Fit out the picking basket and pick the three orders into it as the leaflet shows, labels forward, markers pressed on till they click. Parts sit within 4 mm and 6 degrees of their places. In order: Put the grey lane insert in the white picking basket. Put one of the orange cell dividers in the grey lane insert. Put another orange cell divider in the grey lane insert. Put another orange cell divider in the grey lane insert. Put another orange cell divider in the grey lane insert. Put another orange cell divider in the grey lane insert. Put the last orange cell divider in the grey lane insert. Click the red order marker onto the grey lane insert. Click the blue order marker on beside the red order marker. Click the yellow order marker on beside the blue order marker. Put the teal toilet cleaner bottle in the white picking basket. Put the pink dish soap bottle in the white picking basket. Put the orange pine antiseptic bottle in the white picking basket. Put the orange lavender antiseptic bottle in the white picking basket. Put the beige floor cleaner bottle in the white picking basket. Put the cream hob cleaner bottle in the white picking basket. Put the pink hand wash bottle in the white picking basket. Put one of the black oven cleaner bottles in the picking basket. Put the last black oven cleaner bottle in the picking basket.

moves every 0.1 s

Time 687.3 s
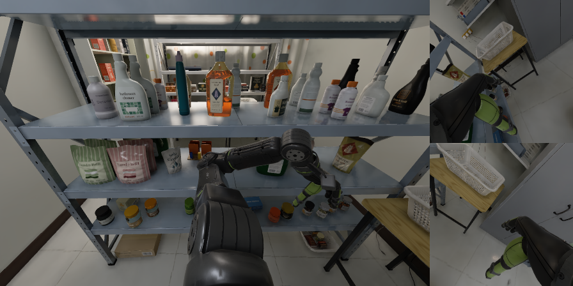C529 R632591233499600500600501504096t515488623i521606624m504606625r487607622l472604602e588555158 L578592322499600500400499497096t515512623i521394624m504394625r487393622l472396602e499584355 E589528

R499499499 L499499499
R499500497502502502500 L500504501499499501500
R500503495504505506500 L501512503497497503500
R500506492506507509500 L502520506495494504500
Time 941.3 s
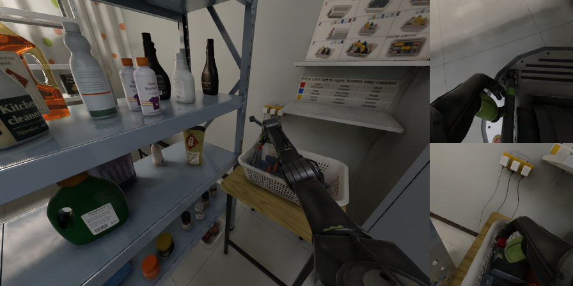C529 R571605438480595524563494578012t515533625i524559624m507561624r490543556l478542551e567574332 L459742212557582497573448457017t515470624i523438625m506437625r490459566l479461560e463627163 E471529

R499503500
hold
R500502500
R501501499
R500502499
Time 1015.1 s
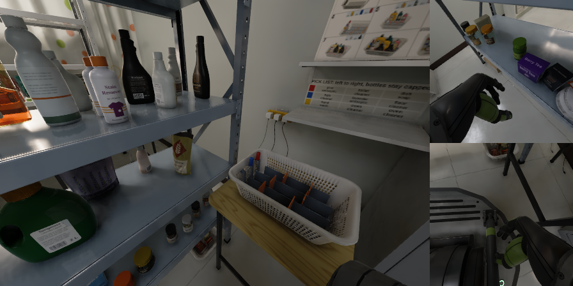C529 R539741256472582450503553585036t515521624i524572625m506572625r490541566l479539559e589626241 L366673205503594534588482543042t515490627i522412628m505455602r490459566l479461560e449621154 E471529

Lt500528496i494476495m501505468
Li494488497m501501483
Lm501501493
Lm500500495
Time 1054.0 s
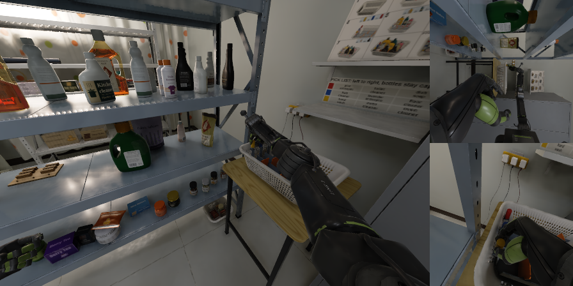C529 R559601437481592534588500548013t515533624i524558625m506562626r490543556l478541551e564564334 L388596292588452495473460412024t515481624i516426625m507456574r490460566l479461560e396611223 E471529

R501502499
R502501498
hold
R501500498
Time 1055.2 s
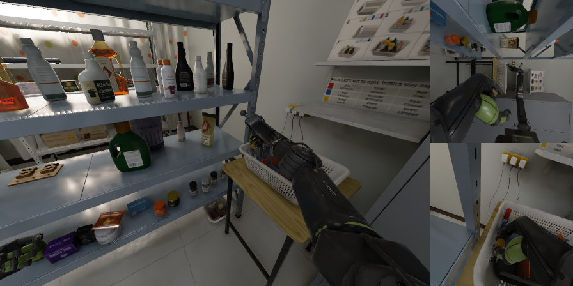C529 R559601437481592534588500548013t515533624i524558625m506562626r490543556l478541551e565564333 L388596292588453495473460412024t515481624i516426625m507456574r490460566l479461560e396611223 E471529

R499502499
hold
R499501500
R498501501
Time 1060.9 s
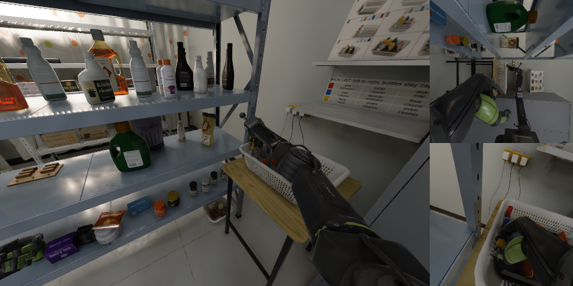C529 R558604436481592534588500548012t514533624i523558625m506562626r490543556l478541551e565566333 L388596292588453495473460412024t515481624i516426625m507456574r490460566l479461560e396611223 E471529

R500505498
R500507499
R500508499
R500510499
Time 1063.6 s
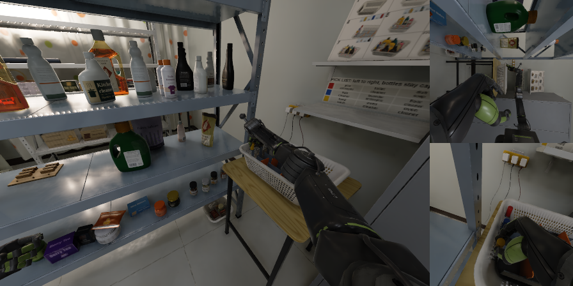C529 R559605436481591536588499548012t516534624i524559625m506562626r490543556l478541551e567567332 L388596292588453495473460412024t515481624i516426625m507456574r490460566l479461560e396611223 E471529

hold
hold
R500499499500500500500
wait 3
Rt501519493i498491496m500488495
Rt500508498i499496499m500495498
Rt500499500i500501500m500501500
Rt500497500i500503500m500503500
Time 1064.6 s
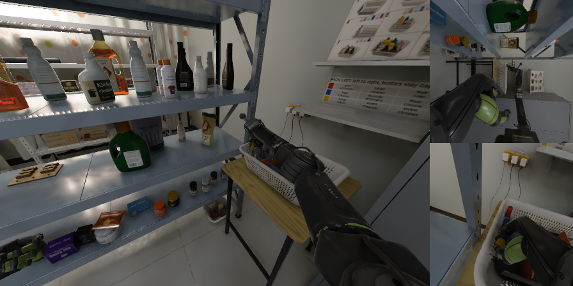C529 R558605436481591536588499548015t516532624i524560626m506564626r490543556l478541551e567567332 L388596292588453495473460412024t515481624i516426625m507456574r490460566l479461560e396611223 E471529

Rt500496500i500504500m500504500
Rt500492500i500510500m500507499r500499502l500499502
Rm500505499r500498506l500498505
Rt500496501i500505500r500499505
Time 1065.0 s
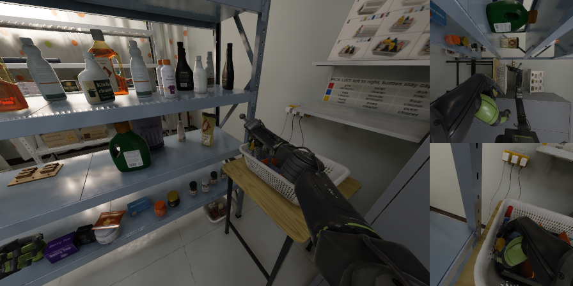C529 R558605436481592536588499548030t516525624i524570625m506570625r490541560l478540555e567567332 L388596292588453495473460412024t515481624i516426625m507456574r490460566l479461560e396611223 E471529

Rm501500500r500499503
R501493498r500500502l500500502 L502495503500498501500
R501486498r500500502 L505489509500495503500
R498481497r500500502l501500502 L507484514500493504500
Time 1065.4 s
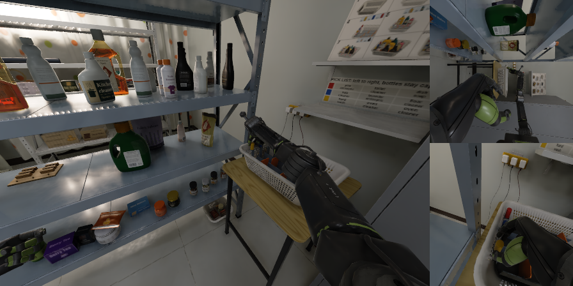C529 R559601436481591536588499548031t515524625i524570625m507570625r490541563l478539557e568566332 L389593295589455499479459411024t515481624i516426625m507456574r490460566l479461560e396612222 E471529

R494479494499500500500r500500502 L508482516499491505500
R485476488499499501500r500500502l501500502 L509480518499490505500
R476473481499497503500 L509478519500489505500
R472481474497494507500r500499501 L509477519500489506500
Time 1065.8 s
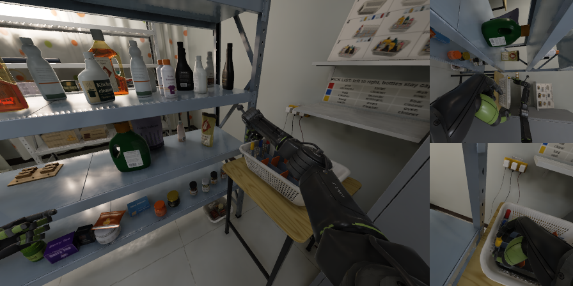C529 R550591429477591534586503551031t515524625i524570625m507570625r490541565l479539559e571564332 L393584305592463513496457410024t515481624i516426625m507456574r490460566l479461560e398614222 E471529

R472492468494490511500r500499501 L509477517499489506500
R473499466493488512500e524505490 L508477514499489506500
R472501465493487513500e522504491 L507477512500488506500
R472501465493487513500e520503491 L506477509500489506500
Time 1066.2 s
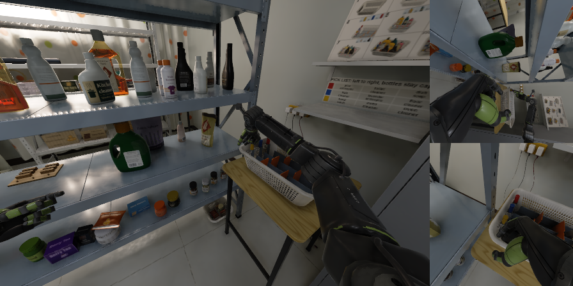C529 R538591414457588519574522564031t515524625i524570625m507570625r490540566l479539559e580565328 L397575312591472529515457411024t515481624i516426625m507456574r490460566l479461560e397613221 E471529

R472501465493486513500e517504492 L505478506500489505500
R472502465492486513500e515507491 L504476502500489505500
R471502465492487513500 L503477499500489506500
R471502466493487513500 L502477497501489506500
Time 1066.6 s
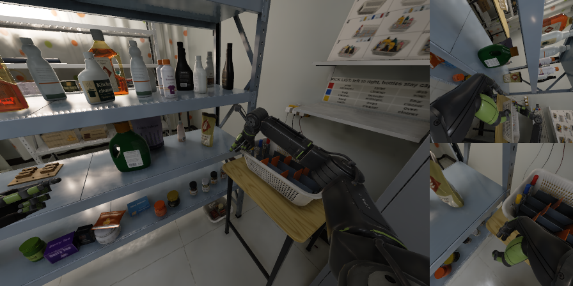C529 R524592399439579500554542573031t515524625i524570625m507570625r490540566l479539559e587568325 L398565314587480544534460415024t515481624i516426625m507456574r490460566l479461560e395612219 E471529

R471501466493487514500 L502476494501489505500
R471502465493487514500 L501476491501489505500
R471502465493487513500 L500476489501489506500
R471502466493487513500 L499477488501489506500
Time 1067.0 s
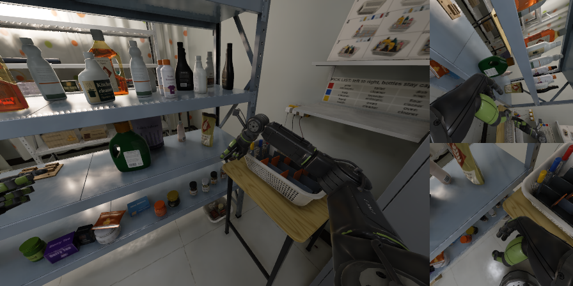C529 R511592383427565479530557576031t515524625i524570625m507570625r490540566l479539559e591571322 L398555311580487558551464422024t515481624i516426625m507456574r490460566l479461560e392609214 E471529

R471503466493487513500 L499476488501489506500
R471507464494486512500 L499476488501489506500
R472513463495486511500e504509495 L500476488501490505500
R476523463498487509500 L500476488501490505500
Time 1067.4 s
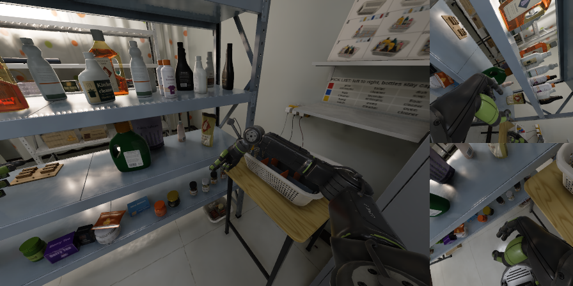C529 R499597366423550459503567575031t515524625i524570625m507570625r490540566l479539559e592575320 L397546307570493571566470431024t515481624i516426625m507456574r490460566l479461560e388605211 E471529

R482533465501489506500 L500476488501489506500
R490540470504491502500 L500478488501490506500
R496544474506492499500 L500480489500491505500
R499547477507494497500 L500483492500492504500
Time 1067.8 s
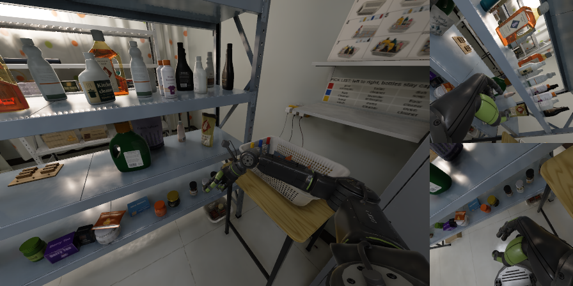C529 R495616354428551452492562578031t515524625i524570625m507570625r490540566l479539559e596581316 L397537302559498581578477442024t515481624i516426625m507456574r490460566l479461560e384598209 E471529

R502548479508495496500 L500487494501494503500
R503549479509495496500 L500493496
R503549480510496496500
R503549480509496495500 L501499499500500500500
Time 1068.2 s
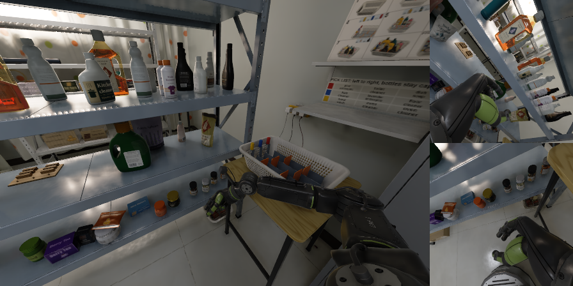C529 R496638345435562455489551585031t515524625i524570625m507570625r490540566l479539559e599586312 L396535302556498583581479445024t515481624i516426625m507456574r490460566l479461560e382596210 E471529

R502548479509495495500
R502548480509496496500
R503549480509496496500e497517493
R503548480509496495500 L500499499
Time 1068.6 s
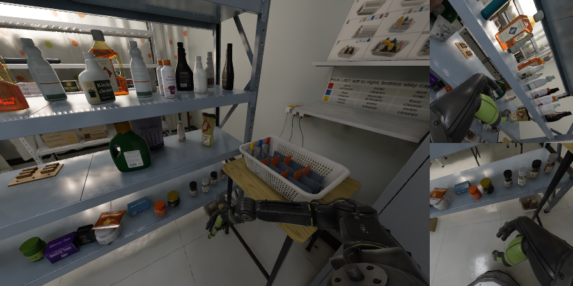C529 R498660337443571460486540591031t515524625i524570625m507570625r490540566l479539559e598593309 L397534302556498583581479445024t515481624i516426625m507456574r490460566l479461560e382596210 E471529

R503548479509495495500
R503549479509495496500
R503549480509496496500
R503549480509496495500
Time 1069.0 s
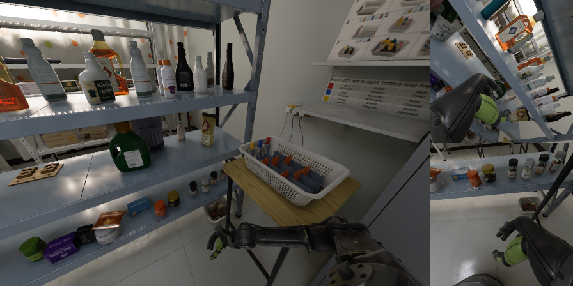C529 R499682328450580466482529594031t515524625i524570625m507570625r490540566l479539559e595604302 L396534302556498583581479445024t515481624i516426625m507456574r490460566l479461560e382596210 E471529

R503548480509496495500
R502548480509496496500
R502546481509496496500e487528474
R503539483508496496500e488523477
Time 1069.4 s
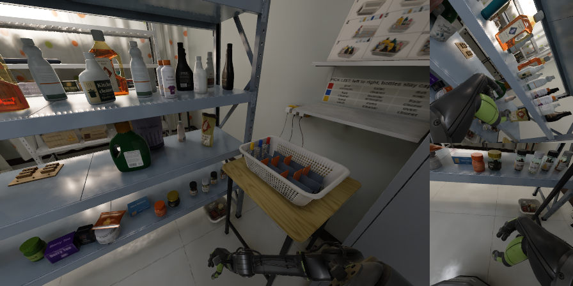C529 R500704320458587474477517596031t515524625i524570625m507570625r490540566l479539559e590617292 L396534302556498583581479445024t515481624i516426625m507456574r490460566l479461560e382596210 E471529

R502531486506497497500e489518479
R501518493504499498500e493511486
hold
R501500500
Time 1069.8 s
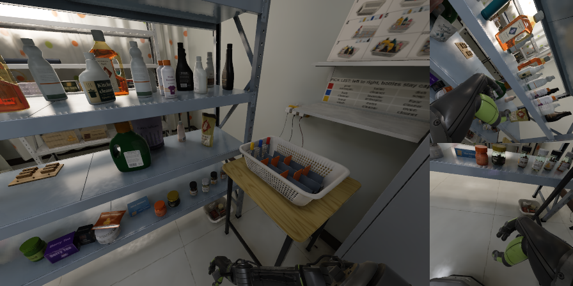C529 R501711318460589477475513596031t515524625i524570625m507570625r490540566l479539559e587623286 L396534302556498583581479445024t515481624i516426625m507456574r490460566l479461560e382596210 E471529

hold
hold
R500499500
hold
R500499501
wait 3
L501498500
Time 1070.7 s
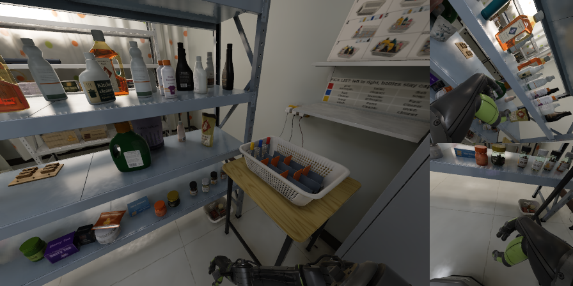C529 R501710318460589477476513596031t515524625i524570625m507570625r490540566l479539559e587623286 L397534302556498583581479445024t515481624i516426625m507456574r490460566l479461560e382596210 E471529

R500495500e500495500 L501494500e500495500
R500488500e500488500 L500488500e500489500
R500482501e500482500 L500482499e500483500
R500477500e501479501 L501478500e499479501
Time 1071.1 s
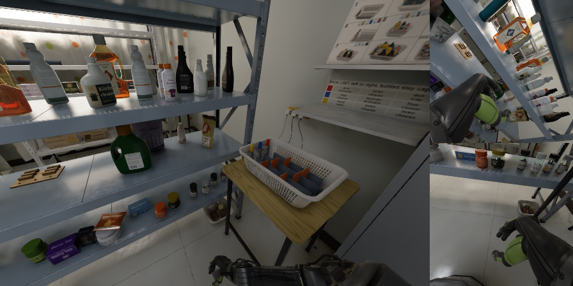C529 R501710318460589477476513596031t515524625i524570625m507570625r490540566l479539559e587622286 L396534302556498583581479445024t515481624i516426625m507456574r490460566l479461560e382596210 E471529

R500474500e503477501 L501474500e498476502
R501476500e502478501 L500475500e498476502
R501479500e501480500 L500478500e499479501
R500481500e500481500 L500481499e500481500
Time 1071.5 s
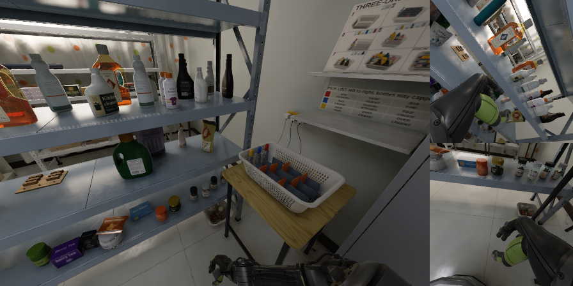C529 R501708318460589477476513596031t515524625i524570625m507570625r490540566l479539559e588622287 L397532302556498583581479445024t515481624i516426625m507456574r490460566l479461560e382594211 E471529

R500481500e500481500 L501481499e500481500
R500481499e500481500 L501481500e500481500
R500481499e500481500 L501480500e500481500
R500480500e500481500 L500480499e500481500
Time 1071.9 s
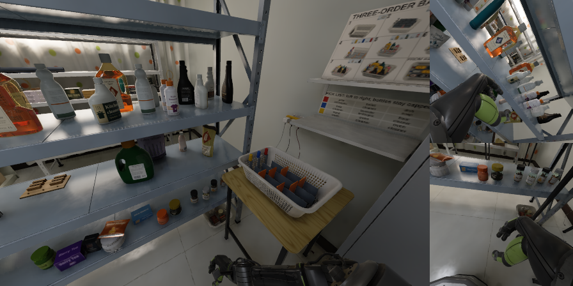C529 R501709318460589477476513596031t515524625i524570625m507570625r490540566l479539559e588622287 L397532302556498583581479445024t515481624i516426625m507456574r490460566l479461560e382594211 E471529

R500480500e500481500 L500480499e500481500
R501481500e500481499 L501481499e501482500
R501481500e500480499 L501480500e501481500
R500480499e499480500 L501480500e500480500
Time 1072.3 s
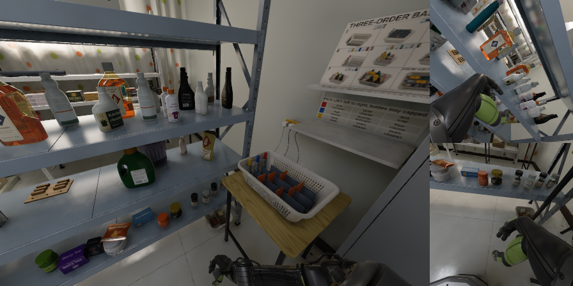C529 R501709318460589477476514596031t515524625i524570625m507570625r490540566l479539559e588622286 L397533302556498583581479445024t515481624i516426625m507456574r490460566l479461560e382595211 E471529

R500481500e499481500 L501481499e501481499
R500486500e497483499 L501486499e502485497
R501491499e497489499 L501491499e502491497
R501497499
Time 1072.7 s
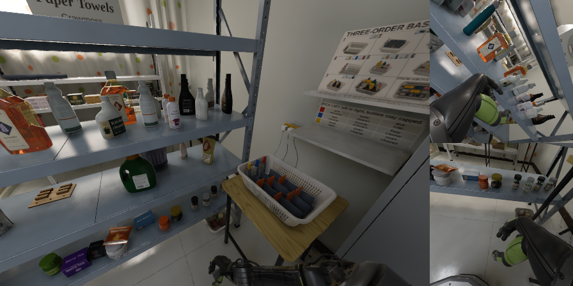C529 R501711318460589477476513596031t515524625i524570625m507570625r490540566l479539559e587623286 L396535301556498583581479445024t515481624i516426625m507456574r490460566l479461560e383596209 E471529

hold
hold
hold
hold
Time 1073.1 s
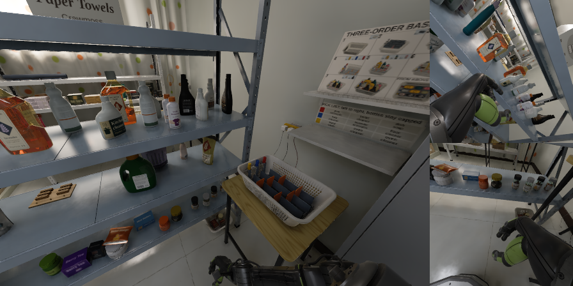C529 R501711318460589477476514596031t515524625i524570625m507570625r490540566l479539559e587623286 L397535302556498583581479445024t515481624i516426625m507456574r490460566l479461560e383596210 E471529

B503502502
B511508509
B523517519
B534525527
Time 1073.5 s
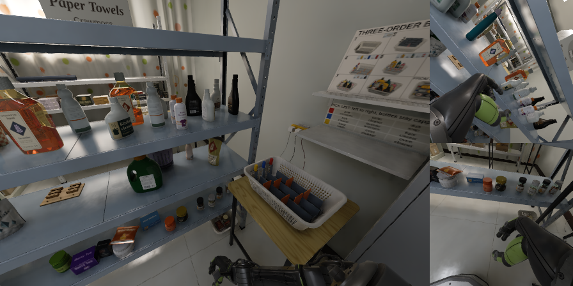C529 R499711318459589478476513596031t515524625i524570625m507570625r490540566l479539559e587623285 L396534302556498583581479445024t515481624i516426625m507456574r490460566l479461560e382596211 E471529

B542531533
B545535536
B545535537
B542532535
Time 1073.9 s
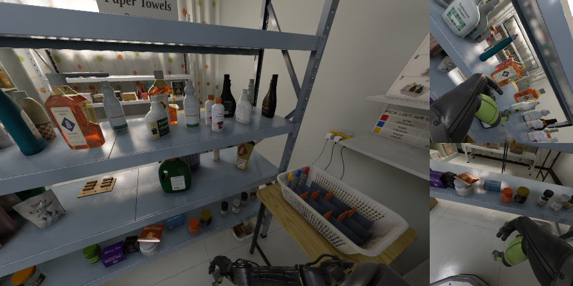C529 R502711317460589477476514596031t515524625i524570625m507570625r490540566l479539559e591622283 L397535301556498583581478445024t515481624i516426625m507456574r490460566l479461560e386596209 E471529

B536527529
B527521522
B516512513
hold
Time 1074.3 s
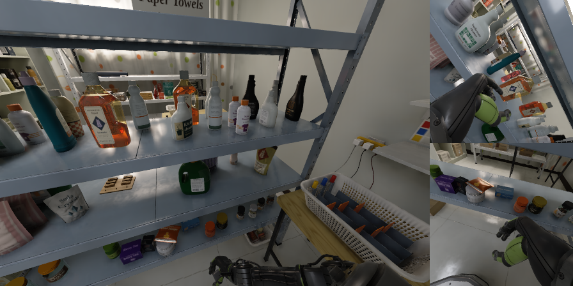C529 R503711317460589477476514596031t515524625i524570625m507570625r490540566l479539559e590622285 L398535301556498583580478445024t515481624i516426625m507456574r490460566l479461560e385596209 E471529

hold
hold
hold
hold
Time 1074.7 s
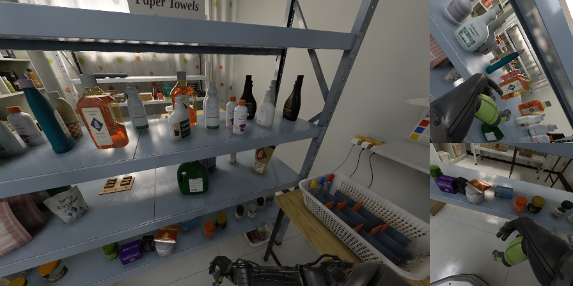C529 R501711318460589477476513596031t515524625i524570625m507570625r490540566l479539559e586622286 L396534301556498583581479445024t515481624i516426625m507456574r490460566l479461560e382596210 E471529

hold
hold
hold
hold
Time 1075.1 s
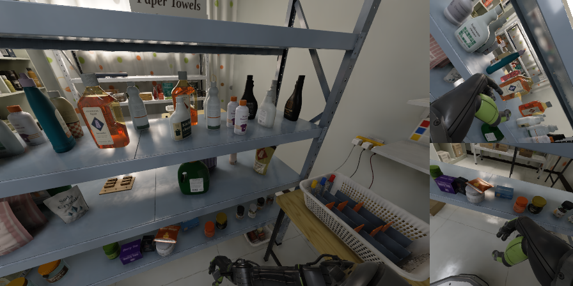C529 R501711318460589477476514596031t515524625i524570625m507570625r490540566l479539559e587623286 L397534301556498583581479445024t515481624i516426625m507456574r490460566l479461560e383596210 E471529

E505501
E526502
L500499500 E554503
E576504
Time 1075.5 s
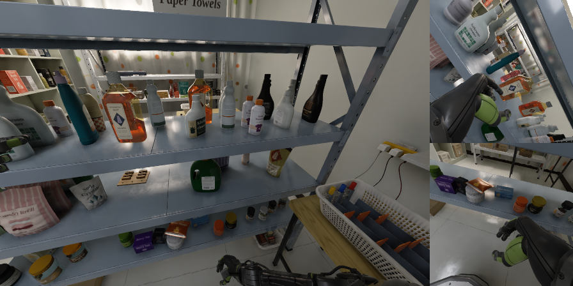C529 R514710317457589483489514598031t515524625i524570625m507570625r490540566l479539559e594622274 L408534316567498574572479434024t515481624i516426625m507456574r490460566l479461560e382596226 E479529

E577504
E556503
hold
hold
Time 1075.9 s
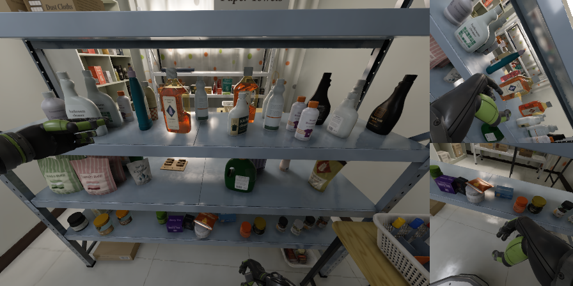C530 R535710312454589493512514598031t515524625i524570625m507570625r490540566l479539559e603622252 L431534335582498557555479419024t515481624i516426625m507456574r490460566l479461560e385595255 E493530

hold
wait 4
Lt500502501i500496502m499501503
Lt500511502i501487502m499499517r500502509l500501503
Lt500522501i503477501m498480539r499493535l501503519
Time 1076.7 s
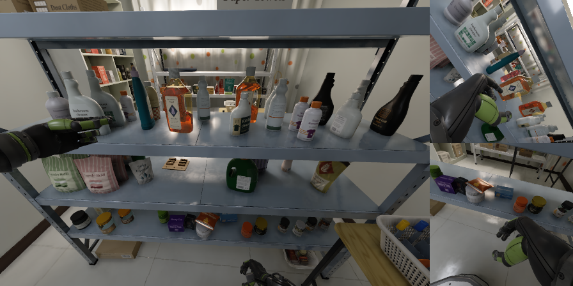C530 R535710312454589494513514598031t515524625i524570625m507570625r490540566l479539559e603622251 L432534336583498556555479419035t515487626i516417627m506457585r490462572l479462562e385595255 E493530

Lt500527499i502475498m498456546r495462553l498483543
Lt500521497i504484497m499446532r498437544l493447543
Li503491498m500457512r499442519l490437522
Li503496499m500476501r501472502l495456500
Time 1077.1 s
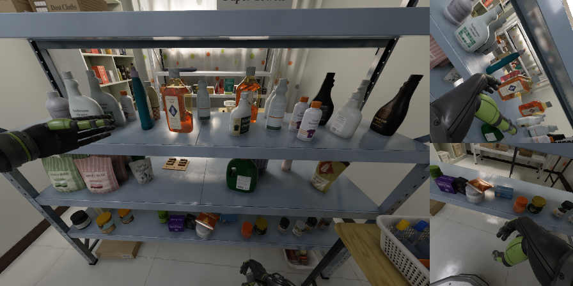C530 R535710312454589494513514598031t515524625i524570625m507570625r490540566l479539559e603622251 L432534336583498556554479419096t515511623i520395624m504400626r488400623l471409608e385595255 E493530

Lm500490499r500488498l500481494
Lt500497501i500504501m500502499r500501499l501500501
L500499502500496501500t500489501i500512501m500511499r500510499
L498500507501491502500i500514501m500511500l500506503
